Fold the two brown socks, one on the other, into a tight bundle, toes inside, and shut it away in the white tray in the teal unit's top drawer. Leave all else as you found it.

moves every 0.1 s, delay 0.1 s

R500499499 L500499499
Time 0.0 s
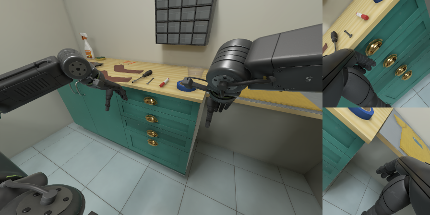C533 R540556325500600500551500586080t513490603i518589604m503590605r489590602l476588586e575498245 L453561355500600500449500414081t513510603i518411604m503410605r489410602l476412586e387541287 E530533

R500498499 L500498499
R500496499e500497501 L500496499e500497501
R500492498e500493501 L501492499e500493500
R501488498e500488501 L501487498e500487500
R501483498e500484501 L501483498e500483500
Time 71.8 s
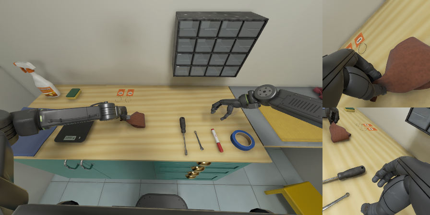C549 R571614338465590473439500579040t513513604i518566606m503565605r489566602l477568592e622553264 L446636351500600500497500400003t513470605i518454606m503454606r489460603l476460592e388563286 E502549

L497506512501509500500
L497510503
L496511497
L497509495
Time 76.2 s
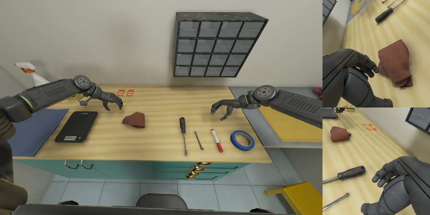C549 R571614337465590473439500579040t513513604i518566606m503565605r489566602l477568592e622553264 L433623357500600500402500478050t513492604i518429605m503429605r490429602l477427592e388559286 E502549

Lt499529493i500472492m500477495r500480497l499489496
Lt499531487i500469486m500470490r500471491l498477487
Lt500522486i500479488m500474488r500472489l498476484
Lr500482491l498480484
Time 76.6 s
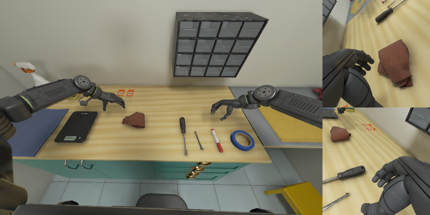C549 R571614338465590473439500579040t513513604i518566606m503565605r489566602l477568592e622553264 L433623357500600500402500478081t512519599i518401598m503407601r490410599l476415587e388559286 E502549

Lm500492495r500489493l499489489
Ll499494494
L501500498l500498497
L507502497500502500500m500499499
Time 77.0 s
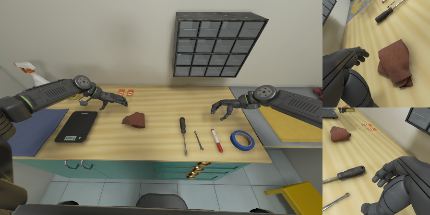C549 R571614338465590473439500579040t513513604i518566606m503565605r489566602l477568592e622553264 L433623357500600500402500478081t512531589i518390590m503390592r489390589l474395570e388559286 E502549

L516505495500504500500
L531509492500507500500
L544513489500510500500
L551518488500511500500e519507519
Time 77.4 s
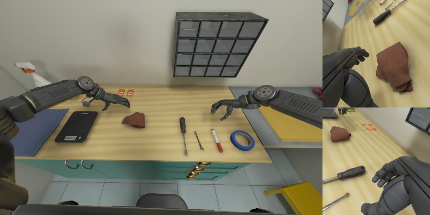C549 R571614338466590473439500579040t513513604i518566606m503565605r489566602l477568592e622553264 L437624356500600500402500482081t512531589i518390590m503389591r489389588l475396572e390560288 E502549

L551521488500511500500
L542527491501508500500
L531533493501506500500
L518535496
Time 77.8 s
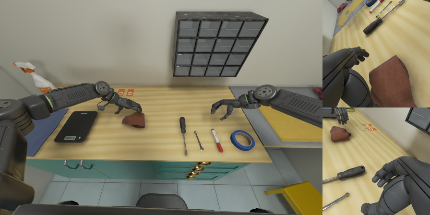C549 R571614337465590473439500579040t513513604i518566606m503565605r489566602l477568592e622553264 L454631352500600500400500494081t512531589i518390590m503389591r489389588l475396572e396562293 E502549

L509533498
L503529499
L501525499
L500519499
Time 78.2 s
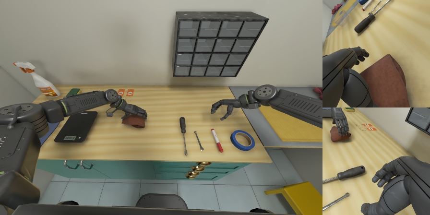C549 R571614337465590473439500579040t513513604i518566606m503565605r489566602l477568592e622553264 L459643352500600500400500497081t512531589i518390590m503389591r489389588l475396572e400569296 E502549

L500514498e507506504
hold
L499503499
hold
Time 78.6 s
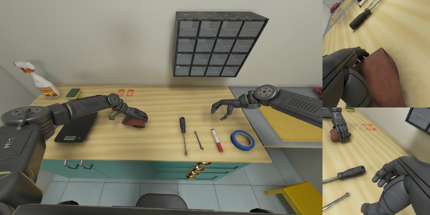C549 R571614337465590473439500579040t513513604i518566606m503565605r489566602l477568592e622553264 L459649352500600500400500497081t512531589i518390590m503389591r489389588l475396572e402571296 E502549

hold
hold
Lt500495505i500506505m500506505r500505505l502506506
Lt500490508i500512509m500511509r500511509l502511510
Lt500489508i500513509m500512509r500512509l501511510
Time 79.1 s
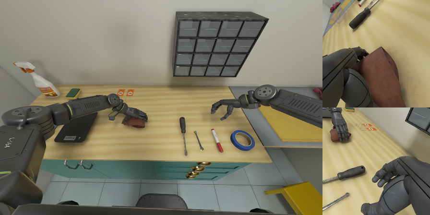C549 R571614337465590473439500579040t513513604i518566606m503565605r489566602l477568592e622553264 L459649352500600500400500497081t512530590i518391591m503390592r490390589l475398574e402571296 E502549

Li500513508m500513508r500513508l500510507
Lt500495503i500512507m500513507r500513506l500510506
Lt500495502i500511505m500512504r500513504l500510506
Lt500494503i500513503m500512502r500511502l500506503
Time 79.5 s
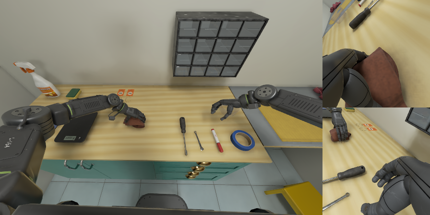C549 R571614337465590473439500579040t513513604i518566606m503565605r489566602l477568592e622553264 L459649352500600501400500497081t512520598i518407602m503407603r490406600l477413586e402571296 E502549

Lt500492504i500511501m500511500r500510501l500505502
Lt500492504i500509500m500513500r500512500l500507502
Lt500491504i500511500m500513500r500512500l500510501
Lt500487503i500513500m500512500r500512500l499512500
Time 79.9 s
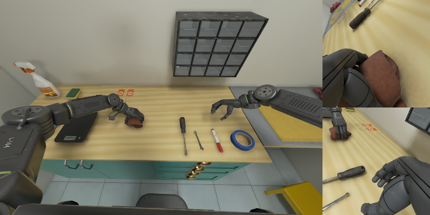C549 R571614338465590473439500579040t513513604i518566606m503565605r489566602l477568592e622553264 L459649352500600501400500497081t513515601i518421605m503422605r490421602l478424591e402571296 E502549

Lt500486503i500513500m500512500r500512500
Li500507500m500507500r500507500l499502499
Lt500487501i500505500m500505500r500505500l500502500
Lt500484501i500504500m500503500r500504500
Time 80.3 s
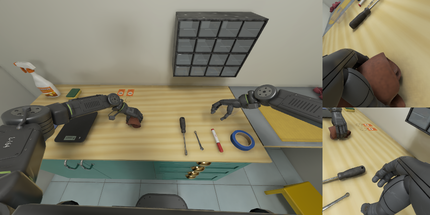C549 R571614338465590473439500579040t513513604i518566606m503565605r489566602l477568592e622553264 L459648352499600501400499497059t512507604i518435605m503436605r490435602l477436591e402571297 E502549

Lt500485501r500503500
Lt501486500
Lt501491500
Lt501492501i500504500m500502500r500506500l500506500
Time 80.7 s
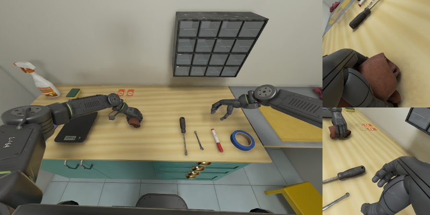C549 R571614338465590473439500579040t513513604i518566606m503565605r489566602l477568592e622553264 L459648352499600501400499497045t512496604i517439605m503439605r490438602l477437592e402571297 E502549

Lt501486499i500508498m500505499r500507500l500507500
Lt502480498i500511498m500507499
Lt502480497i500509498m500506499r500505500l500504500
Lt501484497i500508499m500506499r500506500l500505500
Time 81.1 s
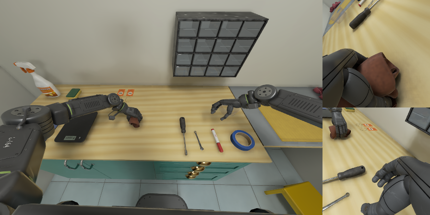C549 R571614338465590473439500579040t513513604i518566606m503565605r489566602l477568592e622553264 L459648352499600501400499497030t513486604i517445604m503443604r490444602l477443592e402571297 E502549

Lt500491499m500505500r500507500l500506500
Lt500497500i500504500r500506500l500506500
L500500499t500499500m500503500r500505499l500505500
Lt500500501i500503500r500505499l501505500
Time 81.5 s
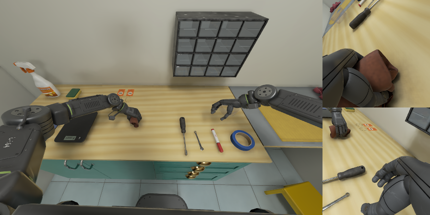C549 R571614338465590473439500579040t513513604i518566606m503565605r489566602l477568592e622553264 L459648352500600501400500497017t513479603i518450604m503448604r490450603l476449592e402571297 E502549

L499500499i500502500m500502500
Lt499500500r500503500
Lt499499500i500502500r500503500l500503500
L499498499t499499500m500501500
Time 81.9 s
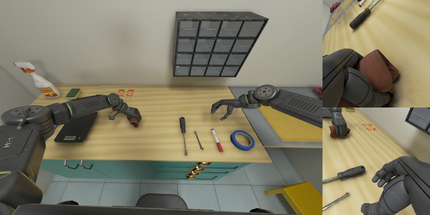C549 R571614338465590473439500579040t513513604i518566606m503565605r489566602l477568592e622553264 L459648352500600501400500497019t513482604i518450605m503450605r489454603l477453592e402571296 E502549

L499493499
L499486499r500502499
L500476499i500502500m500501500
L500469499500499500500
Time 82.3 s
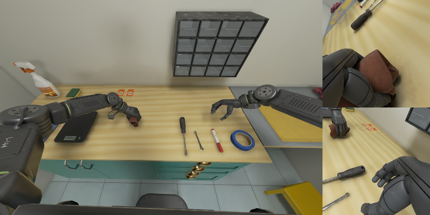C549 R571614337465590473439500579040t513513604i518566606m503565605r489566602l477568592e622553264 L459646352500600500400500497020t513484604i518451605m503451605r489455602l476454592e402570296 E502549

L500466499500497500500r500502500l500502499
L500467501500494500500m500501501
L501471503500489499500
L501475504499483499500i500502500m500502500r501502499e494482499
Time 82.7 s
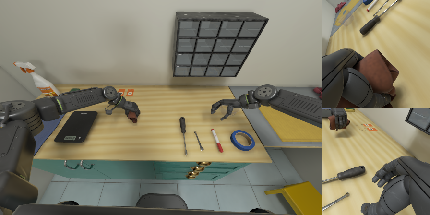C549 R571614337465590473439500579040t513513604i518566606m503565605r489566602l477568592e622553264 L459635352499600501400500492020t513484604i518451606m503451606r489456603l476456592e398565295 E502549

L502478506500479499500i500503500l501501500
L502480506500477500500t500496500
L502481507500476500500r500502500l501502500
L502481506500476500500t500495500i500503499m500501500r500503500
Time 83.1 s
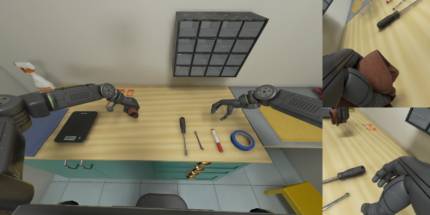C549 R571614337465590473439500579040t513513604i518566606m503565605r489566602l477568592e622553264 L460628354500600500405500469019t513484605i518452606m503453605r490457602l477456592e396558294 E502549

L502481507500476500500t500494500m500502500l500503500
L502481507500476499500i500503499r500503499
L502482507500477499500e504475503
L502484505500480500500t500494499i500503499m500502499r500503499e505477503
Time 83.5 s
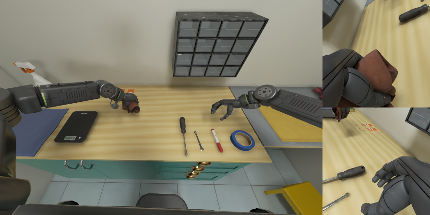C549 R571614337465590473439500579040t513513604i518566606m503565605r489566602l477568592e622553264 L460621357500600500418500443017t513483605i518453606m503454606r489459603l476458592e395551293 E502549

L502488503500485500500
L501492501500490500500
Li499503500m500501500
R499499499 Ll501501500
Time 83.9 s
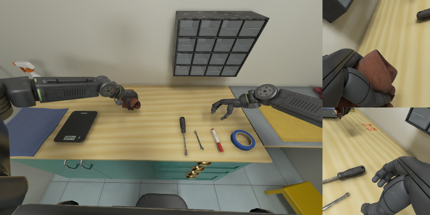C549 R571613337465590473439500579040t513513604i518566606m503565605r489566602l477568592e622553264 L461617359500600500429500430016t513483605i518453605m503455605r489460603l476458592e395544294 E502549

hold
L500499499t500494500m500502500l501502499
Li500503499
hold
Lt500493499i500504499m500502499l500501500
Lt500492499
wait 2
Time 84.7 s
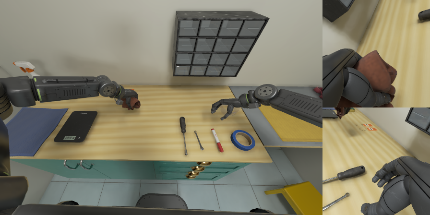C549 R571613338465590473439500579040t513513604i518566606m503565605r489566602l477568592e622553264 L461617359500600500429500430015t513483605i518455606m503456605r489460602l476459592e396544294 E502549

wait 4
B500500499
B497501493
B491502481
B485503468
B480505456
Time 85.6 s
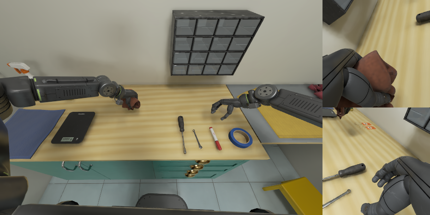C549 R571613337466590473438500579040t513513604i518566606m503565605r489566602l477568592e622553265 L461617358500600500429500430015t513483605i518455606m503456605r489460602l476459592e395544292 E502549

B475506445
B471508435
B468508428
B465509423
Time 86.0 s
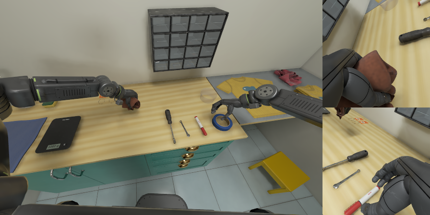C549 R570613337465590473439500579040t513513604i518566606m503565605r489566602l477568592e621553268 L461616359500600500429500430014t513483605i518455606m503456605r489460602l476459592e394544292 E502549

B464510420
B464511420
B465510421
B466509425
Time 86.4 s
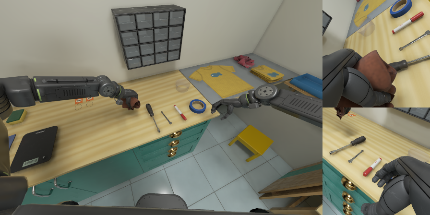C549 R570613337465590473439500579040t513513604i518566606m503565605r489566602l477568592e620553269 L461616359500600500429500430014t514482605i518455606m503456605r489460602l476459592e393544293 E502549

B469508431
B473507439
B477506448
B482504460
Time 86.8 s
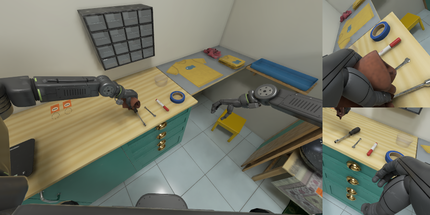C549 R570613338465590473439500579040t513513604i518566606m503565605r489566602l477568592e621553268 L461616359500600500429500429014t514482605i518455606m503456605r489460602l476459592e394544294 E502549

B488503473
B494501486
hold
hold
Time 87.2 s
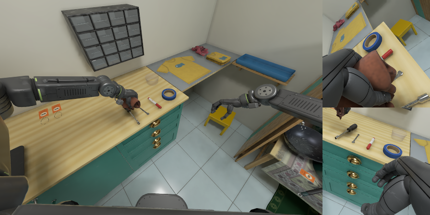C549 R571613338465590473439500579040t513513604i518566606m503565605r489566602l477568592e622553265 L461617359500600500429500429014t514482605i518455606m503456605r489460602l476459592e396544295 E502549

hold
hold
hold
hold
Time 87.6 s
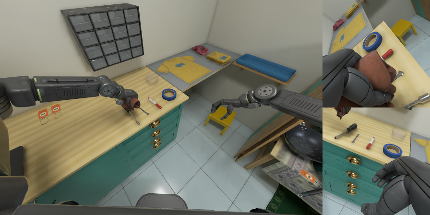C549 R570613337465590473438500579040t513513604i518566606m503565605r489566602l477568592e622553264 L461617359500600500429500429014t514482605i518455606m503456605r489460602l476459592e396544294 E502549

Rt502501500i500502500m500501500
Rt522513499i501513499m500509502r500503500
Rt540531489i503536491m500528501r499514501l498506499
Rt541548475i504545482m500546492r497536494l494519493
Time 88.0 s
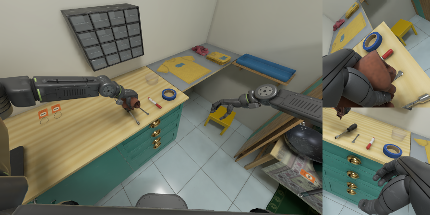C549 R571613338465590473439500579041t526519605i518574605m503571607r489568603l477568592e622553264 L461617359500600500429500429014t514482605i518455606m503456605r489460602l476459592e396544294 E502549

Rt519556464i503535481m501547483r496547482l492526487
Rt496547466i502520484r497539479l493525484
Rt487527481i501509491l496515489
Rt490511492i500501499m500507494r500504497l498508492
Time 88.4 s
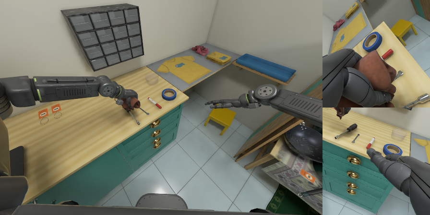C549 R571613338465590473439500579027t556581566i522617585m504623592r485619585l468597578e622553264 L461617359500600500429500429014t514482605i518455606m503456605r489460602l476459592e396544294 E502549

Rt496502500i499487509m500497501r500496503l499503497
Rt501498501i498467512m500476510r501482511l500495503
Rt502497503i498460506m500456509r503464511l503479510
Rt503496503i499467497m500456499r503457502l505466506
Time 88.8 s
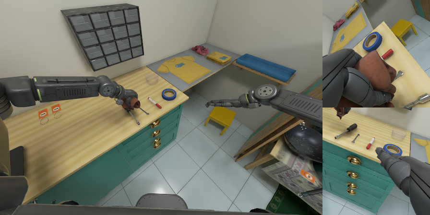C549 R571613338465590473439500579004t550585564i520595595m504609598r486608592l467598576e622553264 L461617359500600500429500429014t514482605i518455606m503456605r489460602l476459592e396544294 E502549

Rt504497502i499480493m500471494r502466495l505467499
Rm500488495r501484495l503478494
Rt502498501i500497498m500496498r500494497
Rr500497498
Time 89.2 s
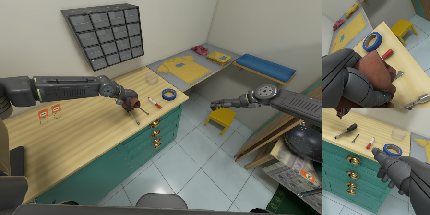C549 R571613338465590473439500579000t554581566i519568588m504572594r489568590l472560578e622553264 L461617359500600500429500429014t514482605i518455606m503456605r489460602l476459592e396544294 E502549

hold
R499500499
R500504500501499497500
R502510501503497494500
R505518502505494489500
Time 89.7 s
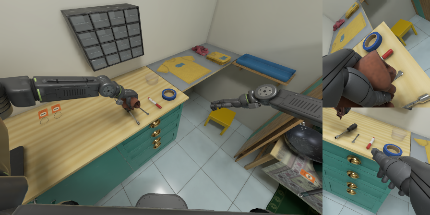C549 R571614338466590473438500579000t554580567i520568588m504571593r489566589l473558577e622553264 L461617359500600500429500429014t514482605i518455606m503456605r489460602l476459592e396544294 E502549

R507525503507491485500e495507509
R510532505509488481500e494511510
R512537507512486477500e493513512
R514541510514482474500e491515514
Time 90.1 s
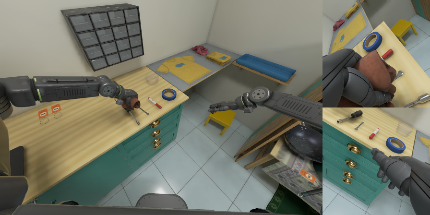C549 R574622339483596477432505573000t554580567i520568588m504571593r489566589l473558577e620555267 L461617359500600500429500429014t514482605i518455606m503456605r489460602l476459592e396544294 E502549

R514544513516479471500e489518516
R514545516518475469500e487521518
R512544519520472467500e486522517
R508542522522468466500e485524516
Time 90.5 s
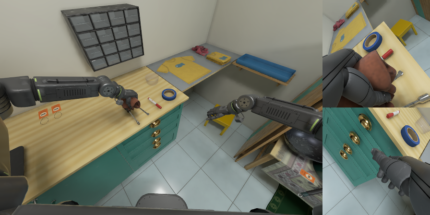C549 R580637344518598494420518557000t554580567i520568588m504571593r489566589l473558577e617561271 L461617359500600500429500429014t514482605i518455606m503456605r489460602l476459592e396544294 E502549

R502539524523465466500e483529515
R494536525524462466500e481532514
R485533525524459467500e480535511
R475529523525457467500e478537509
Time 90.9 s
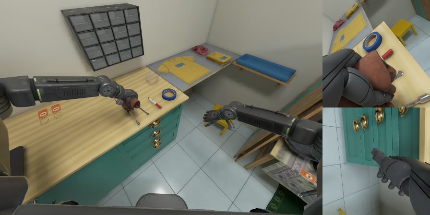C549 R583650353549581532414540531000t554580567i520568588m504571593r489566589l473558577e612569276 L461617359500600500429500429014t514482605i518455606m503456605r489460602l476459592e396544294 E502549

R465526520525456468500e477539505
R455523514526455470500e477540502
R446521508526455471500e476540499
R439519500525455473500e476540496
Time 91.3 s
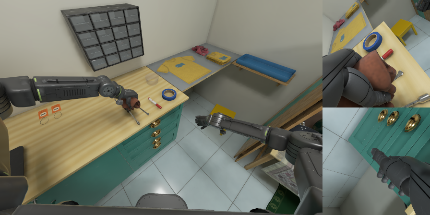C549 R573659363546546576425566505000t554580567i520568588m504571593r489566589l473558577e605582278 L461617359500600500429500429014t514482605i518455606m503456605r489460602l476459592e396544294 E502549

R434518493524457474500
R432516486524459476500
R432514479523461478500
R434513473522463480500
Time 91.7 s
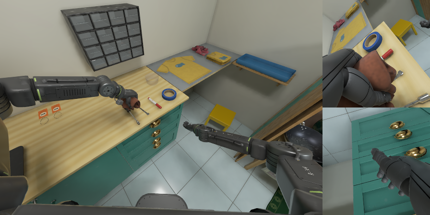C549 R550664363509512599450587494000t554580567i520568588m504571593r489565589l473558577e597595277 L461617359500600500429500429014t514482605i518455606m503456605r489460602l476459592e396544294 E502549

R437512469520466481500
R442511468519470483500
R448509468517473485500e481524484
R455508469515477488500
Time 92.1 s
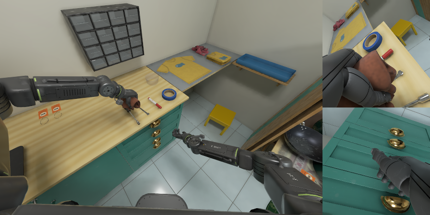C549 R527668354469490595473596501000t554580567i520568588m504571593r489565589l473558577e590605273 L461617359500600500429500429014t514482605i518455606m503456605r489460602l476459592e396544294 E502549

R463507471513481490500
R470505475511485492500
R477503481508488494500
R485502487506492495500
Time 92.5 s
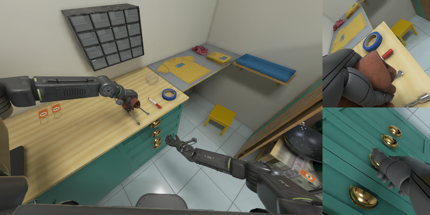C549 R512671344446482582485598512000t554580567i520568588m504571593r489565589l473558577e585611268 L461617359500600500429500429014t514482605i518455606m503456605r489460602l476459592e396544294 E502549

R492501493
R497500496
hold
hold
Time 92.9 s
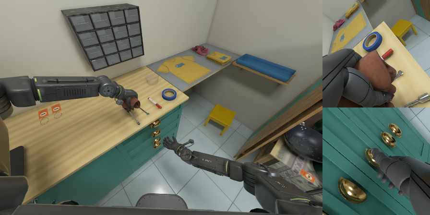C549 R508671341439480577488598516000t554580567i520568588m504571593r489565589l473558577e584612267 L461617359500600500429500429014t514482605i518455606m503456605r489460602l476459592e396544294 E502549

hold
hold
hold
R501499499
hold
R501499499
R501499499
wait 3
R497500506
R492502514
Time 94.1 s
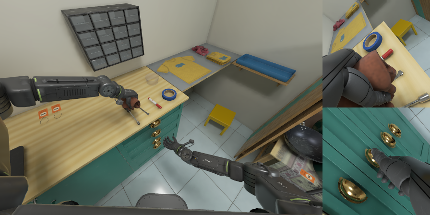C549 R508671340439480577488598516000t554580567i520568588m504571593r489565589l473558577e584612267 L461617359500600500429500429014t514482605i518455606m503456605r489460602l476459592e396544294 E502549

R486504525
R481506533
R478507538500499500500
R478508538
